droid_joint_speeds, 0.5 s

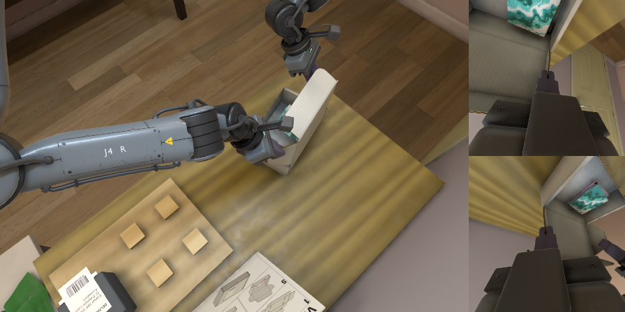R joints 41 54 -82 111 -26 -32 -110, 434 -145 173, 41 37 -83, -69 73 -1, 2. L joints 39 31 -80 107 -48 -77 -46, 426 86 174, 56 7 -83, -12 99 0, 2. Torso joints 787. Base. Camera 525 -438 814, -25 33 -91, 84 53 -4

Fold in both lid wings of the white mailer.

[-0.18, -0.17, 0.05, 0.12, 0.20, -0.72, 0.50, 1.00, -0.51, -0.60, 0.74, -0.44, 0.03, -0.78, 0.20, 1.00, 0.000, 0.000, 0.000, 0.000]
